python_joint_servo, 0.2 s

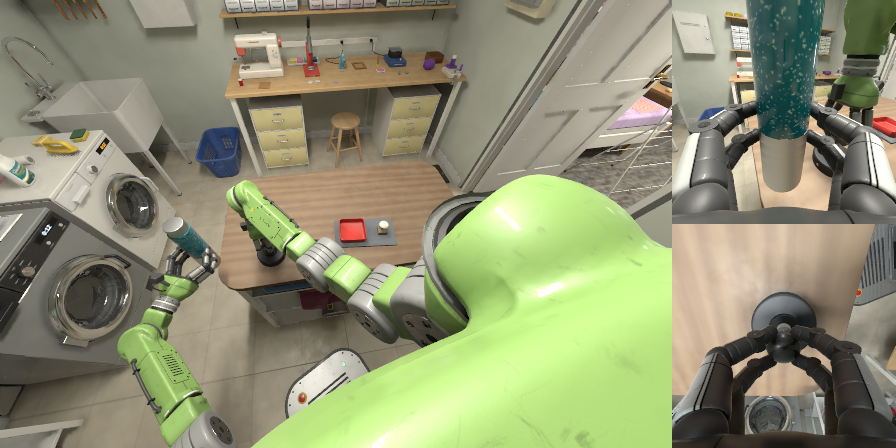R joints -14 22 32 43 139 120 -4, 598 -70 95, 0 0 -100, -92 39 0, 13, tips 20 -14 144, 18 15 145, -18 15 145, -18 -16 145. L joints 16 -11 32 64 112 -72 16, 612 121 201, 70 -71 0, -71 -70 0, 51, tips 19 32 146, 18 -34 146, -18 -34 146, -18 33 146. Torso joints 832. Base. Head -34 54. Camera 95 -40 819, 48 -33 -81, -56 -83 0
right.servo_j([-0.241, 0.390, 0.565, 0.745, 2.430, 2.092, -0.074])
right.gripper.move(0.013)
right.move_thumb(0.020, -0.014, 0.144)
right.move_index(0.018, 0.015, 0.145)
right.move_middle(-0.018, 0.015, 0.145)
right.move_ring(-0.018, -0.016, 0.145)
left.servo_j([0.280, -0.186, 0.566, 1.123, 1.957, -1.261, 0.274])
left.gripper.move(0.051)
left.move_thumb(0.019, 0.032, 0.146)
left.move_index(0.018, -0.034, 0.146)
left.move_middle(-0.018, -0.034, 0.146)
left.move_ring(-0.018, 0.033, 0.146)
torso.move(0.832)
base.move(0.000, 0.000, 0.000)
head.move(-0.597, 0.946)

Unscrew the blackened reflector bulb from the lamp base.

right.servo_j([-0.243, 0.374, 0.617, 0.694, 2.441, 2.072, -0.562])
right.gripper.move(0.000)
right.move_thumb(0.019, 0.005, 0.134)
right.move_index(0.018, -0.016, 0.128)
right.move_middle(-0.018, -0.016, 0.128)
right.move_ring(-0.018, 0.016, 0.127)
left.servo_j([0.281, -0.188, 0.568, 1.126, 1.957, -1.262, 0.276])
left.gripper.move(0.036)
left.move_thumb(0.019, 0.006, 0.137)
left.move_index(0.016, 0.007, 0.129)
left.move_middle(-0.020, 0.007, 0.129)
left.move_ring(-0.020, -0.007, 0.131)
